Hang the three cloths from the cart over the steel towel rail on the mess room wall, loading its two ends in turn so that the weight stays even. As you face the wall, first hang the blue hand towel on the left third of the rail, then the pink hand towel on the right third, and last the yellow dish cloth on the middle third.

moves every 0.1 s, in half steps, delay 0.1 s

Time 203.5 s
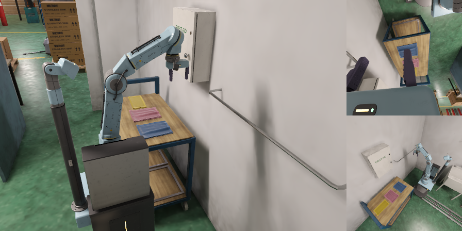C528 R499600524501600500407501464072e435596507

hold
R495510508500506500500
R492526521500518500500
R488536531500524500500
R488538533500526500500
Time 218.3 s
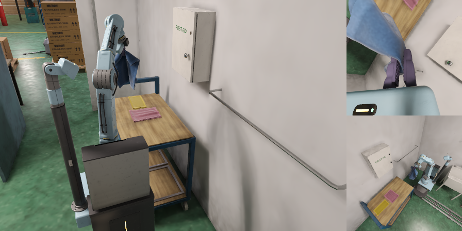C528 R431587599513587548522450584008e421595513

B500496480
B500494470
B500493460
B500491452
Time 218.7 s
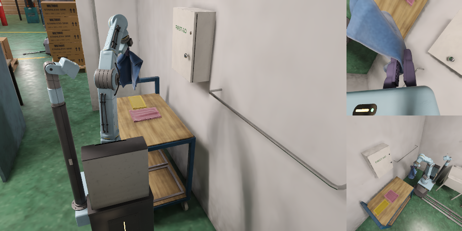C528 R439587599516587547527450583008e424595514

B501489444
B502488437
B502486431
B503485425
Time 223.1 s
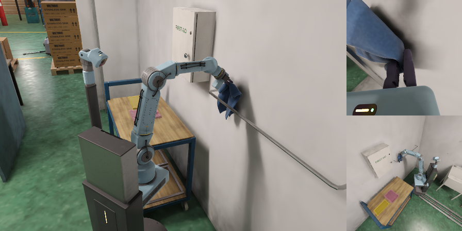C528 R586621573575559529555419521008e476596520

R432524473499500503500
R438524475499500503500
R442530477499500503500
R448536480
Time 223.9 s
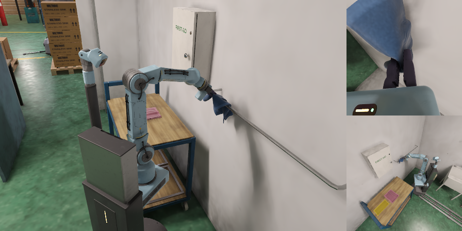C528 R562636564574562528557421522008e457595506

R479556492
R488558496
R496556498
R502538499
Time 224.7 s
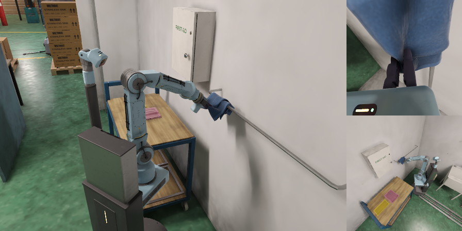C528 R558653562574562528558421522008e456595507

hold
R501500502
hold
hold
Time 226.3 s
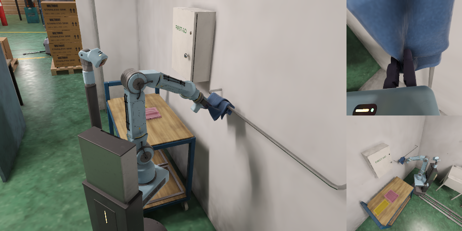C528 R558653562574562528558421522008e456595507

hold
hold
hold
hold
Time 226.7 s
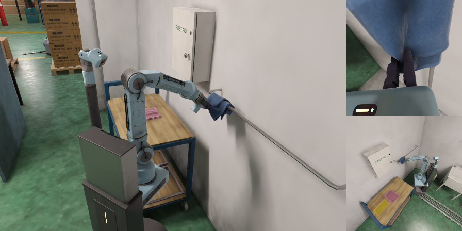C528 R558653562574562528558421522008e456595507

hold
hold
hold
hold
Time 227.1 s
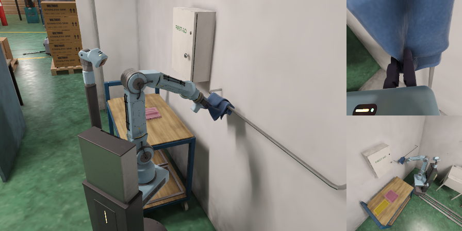C528 R558653562574562528558421522008e456595507

hold
hold
R500500500500500500540
R500500500500500500540
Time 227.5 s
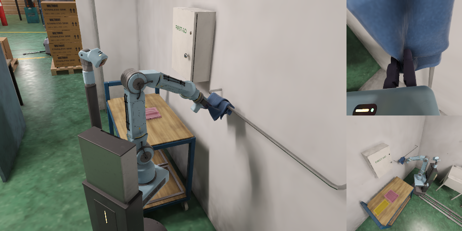C528 R558653562574562528558421522008e456595507

R500500500500500500540
R500500500500500500540
R500500500500500500540
R500500500500500500528
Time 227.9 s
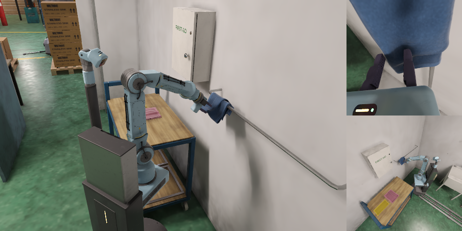C528 R558653562574562528558421522044e456595507

hold
hold
hold
hold
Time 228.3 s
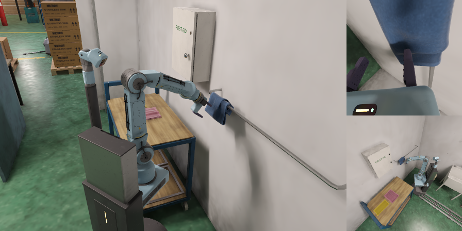C528 R558653562574562528558421522072e456595507

R491500501499500503500
R461502498496498512500
R431502495492494521500
R419502493490492525500
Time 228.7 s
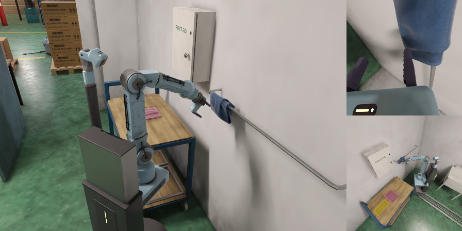C528 R555653562571565527560424524072e454595506

R427504495491494524500
R454504498495496515500
hold
hold
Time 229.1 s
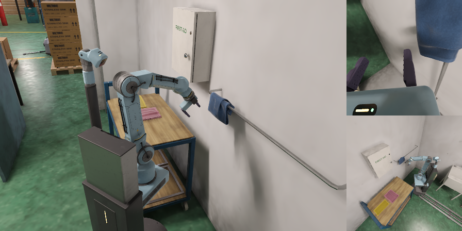C528 R540653561559576526570435531072e448596499

hold
hold
hold
hold
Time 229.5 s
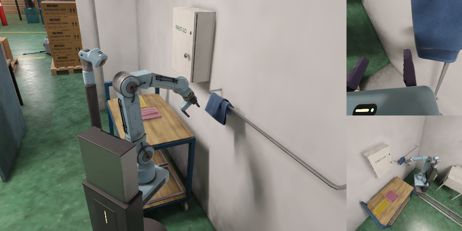C528 R540653561559577526570436531072e448596499

hold
hold
hold
hold
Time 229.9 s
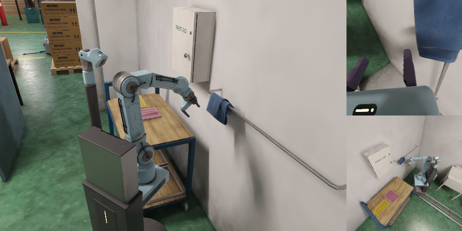C528 R540653561559577526570436531072e448596499

hold
hold
hold
hold
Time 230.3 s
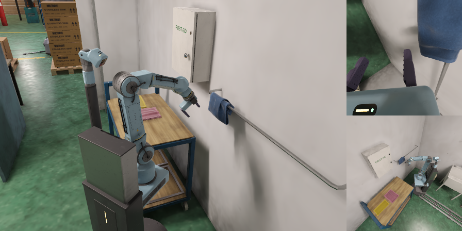C528 R540653561559577526570436531072e448596499

hold
hold
hold
hold
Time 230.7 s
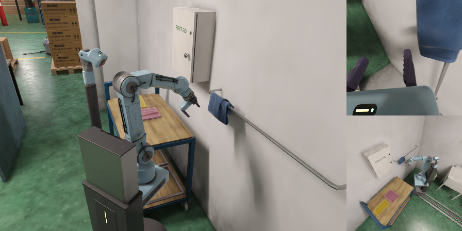C528 R540653561559577526570436531072e448596499

hold
hold
hold
hold
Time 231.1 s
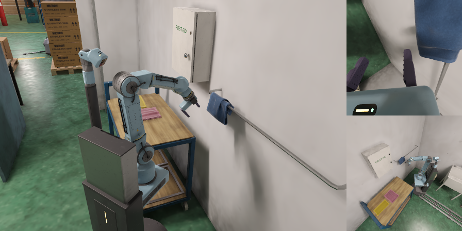C528 R540653561559577526570436531072e448596499

hold
hold
hold
R475520532498500508500
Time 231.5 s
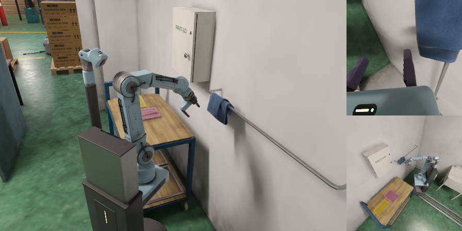C528 R540653561559577526570436531072e448596499

R449538566498500515500
R438546580497500518500
R439546577497500518500
R439546577497500518500
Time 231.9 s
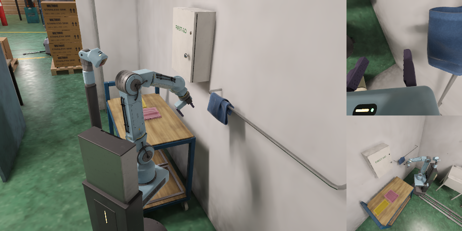C528 R531660573551582525576443532072e451595503

R438546580497498518500
R437544578497498518500
R437544578497500518500
R439546577497500518500
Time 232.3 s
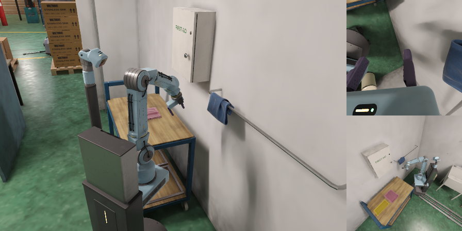C528 R518670590540589523583454533072e460595513

R437546578497498518500
R437544578499498517500
R437544578499500517500
R438546580497500518500
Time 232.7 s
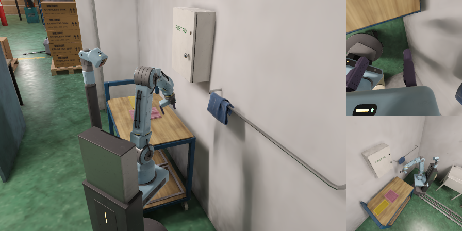C528 R504680607528594521588466534072e469596526

R441544576497498518500
R441544576499498517500
R437544578500500516500
R438544580499500514500
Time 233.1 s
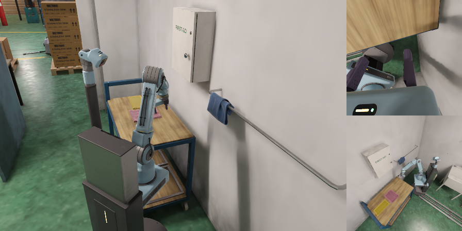C528 R491690624515597519591479535072e476601543

R438544580499498514500e520542579
R440544579500498512500e516544577
R441544576502498511500
R437542578502498511500
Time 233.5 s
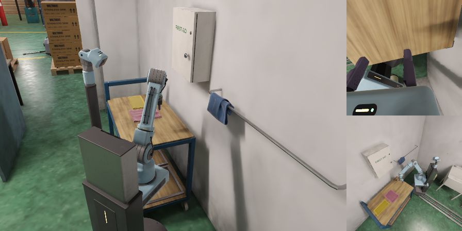C528 R477699641504598518593489535072e479610560

R440544579501500509500
R440544579502500508500
R439542577
R441542576503498505500e478564567
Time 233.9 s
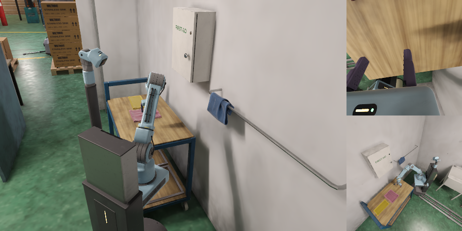C528 R464709658497598519593496536072e477622577

R440544579503498505500e477570566
R445542578505500504500e470572563
R438544580505500504500e462578561
R440544579e458586558
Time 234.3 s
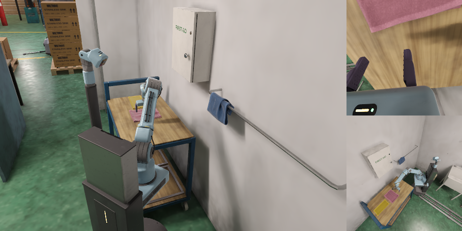C528 R450718675494598521593498536072e471637592

R444542576504498502500
R448538572505498504500
R456532562
R463528551503500501500
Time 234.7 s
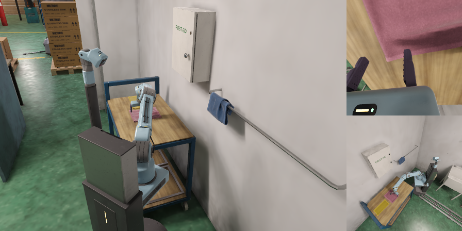C528 R438727691491597523593500537072e461657603

R481516526503500501500
R498502508
hold
hold
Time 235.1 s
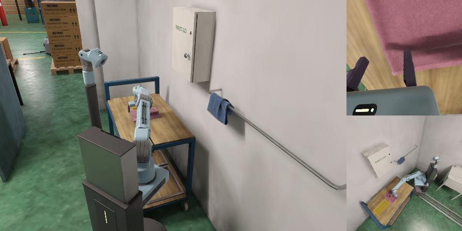C528 R433731698490597524593500537072e455668607

hold
R497522507
R496548512
R495556510
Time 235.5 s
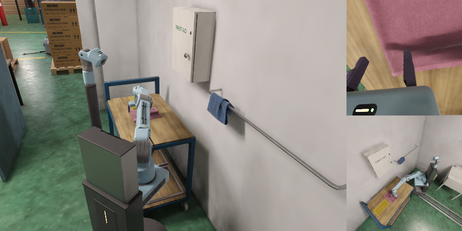C528 R433733698490597524593500537072e455670608

R497544507
R499534505
R499526503
R500512500
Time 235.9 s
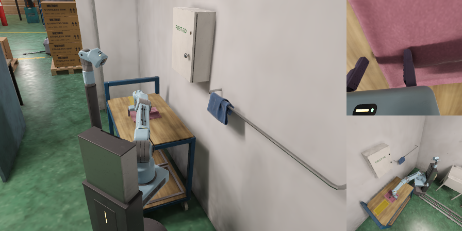C528 R432743700490597524593500537072e453679610

hold
hold
hold
R500506500500500500460
R500504500500500500460
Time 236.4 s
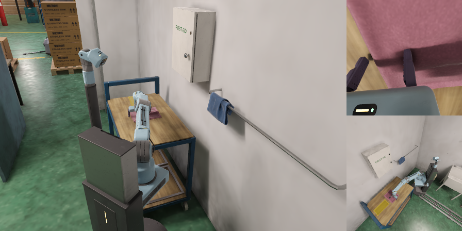C528 R432744700490596525593500537070e453679610

R500504500500500500460
R500506500498500501460
R500504500498500501460
R500504500500500500467
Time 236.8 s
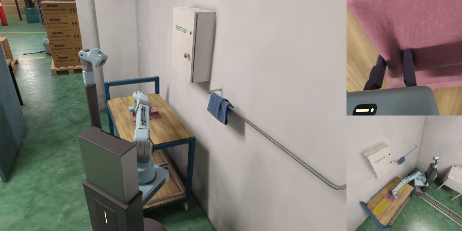C528 R432744700490597524593500537025e453679610

hold
hold
hold
hold
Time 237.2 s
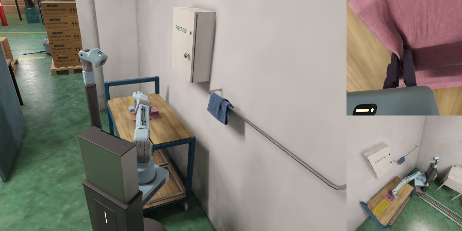C528 R432744700490596525593500537008e453679610

hold
hold
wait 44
R500494500e501494502
R500478500e501478502
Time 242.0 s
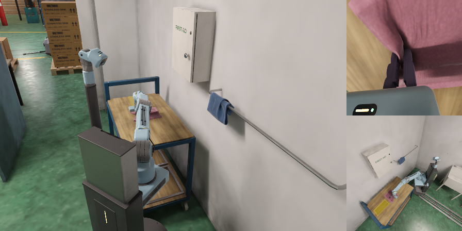C528 R432744700490596525593500537008e453679610

R502460499e501462502
R502452499e500458500
R500462500e500466500
R500472500e499472503
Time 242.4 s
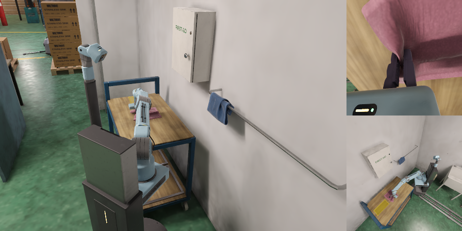C528 R432736700490596524593500537008e453672609

R500470500e499468503
R500462500e500464500
R500468500e500468500
R500472500e500470500
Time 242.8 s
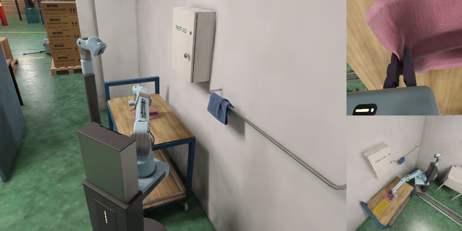C528 R432729700490596524593500537008e453665609

R500470500e500470500
R500474500e501474502
Re501482502
R500498500
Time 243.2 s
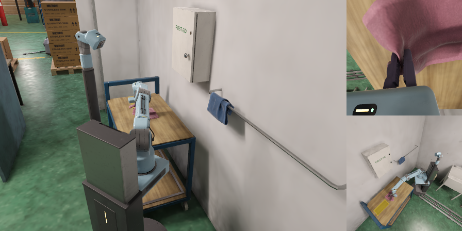C528 R432723700490596524593500537008e453659610

hold
hold
hold
hold
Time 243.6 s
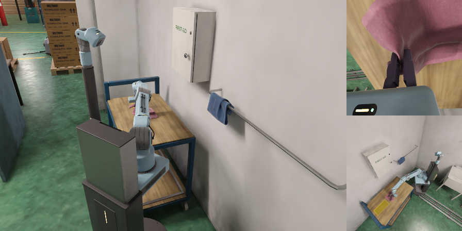C528 R432723700490597524593500537008e453658610

hold
hold
R511456484
R522414468502502499500
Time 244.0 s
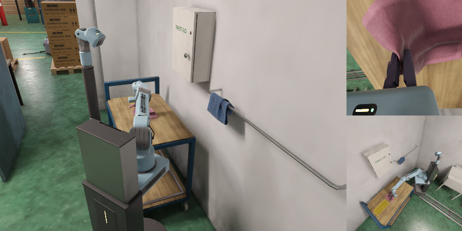C528 R432723700490597524593500537008e453658610

R529394459504502500500
R526402461
R526402461502500499500e531406458
R527400460e531414455
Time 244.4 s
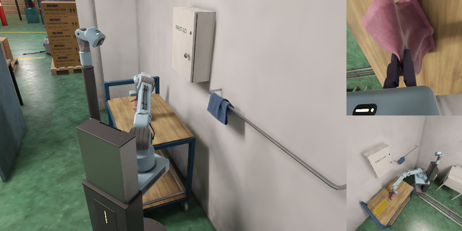C528 R437703693491596527593499536008e460633602

R531402458502500499500
R534410456
R538414451499502498500
R544416445
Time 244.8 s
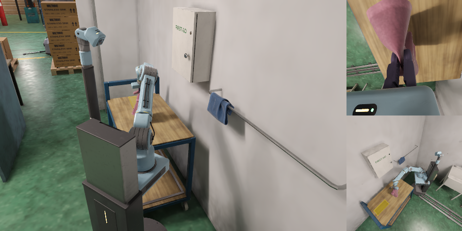C528 R444682683492596528593498536008e466615592

R549424442500502496500
R552428440
R556434438498500497500
R561436435495500496500e526450435
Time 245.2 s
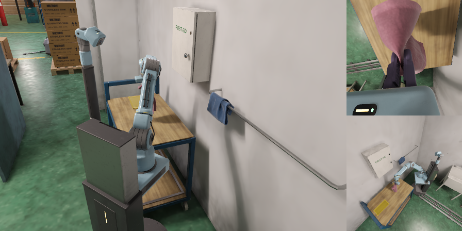C528 R454665671494596528593495535008e471600578

R563438431495502496500e523454434
R563440431495502496500e517456431
R563440431494502494500e511460433
R564440433
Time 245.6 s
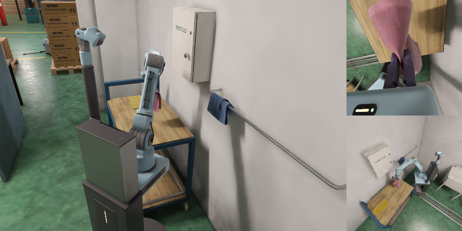C528 R468652656497597526593494535008e476589563

R566438432497500495500
R565438430496500493500
R563438431496502493500
R565438430495502496500
